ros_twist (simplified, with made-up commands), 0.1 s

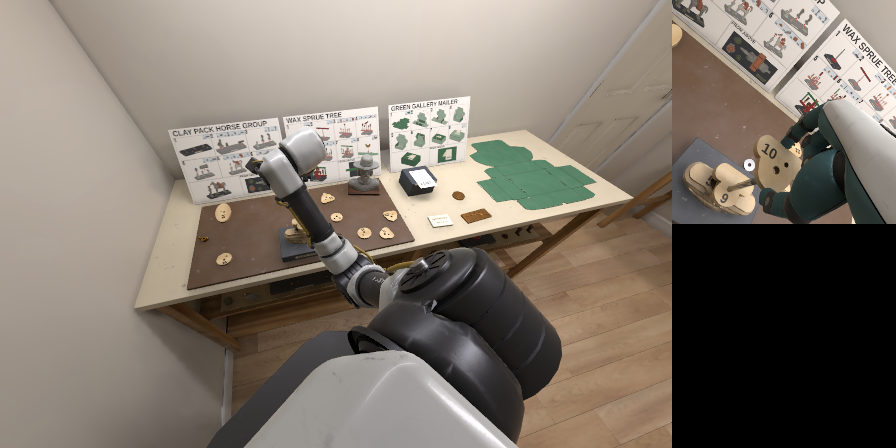R 467 -325 256, 0 0 -100, 89 -45 0, 29, tips 16 17 124, 16 77 125, 6 45 63, -10 43 56, -22 42 51. Base. Head -45 50. Camera 46 -58 694, 45 -45 -77, -71 -71 0

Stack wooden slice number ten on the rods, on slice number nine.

twist: {linear: {x: 0.000, y: 0.006, z: -0.016}, angular: {x: 0.00, y: 0.00, z: 0.00}}
gripper: {position: 0.014}
thumb: {thumb_x: 0.000, thumb_y: 0.000, thumb_z: 0.000}
index: {index_x: 0.000, index_y: 0.000, index_z: 0.000}
middle: {middle_x: 0.000, middle_y: 0.000, middle_z: 0.000}
ring: {ring_x: 0.000, ring_y: 0.000, ring_z: 0.000}
little: {little_x: 0.000, little_y: 0.000, little_z: 0.000}
cmd_vel: {linear: {x: 0.000, y: 0.000}, angular: {z: 0.00}}
head: {pan: 0.00, tilt: 0.00}
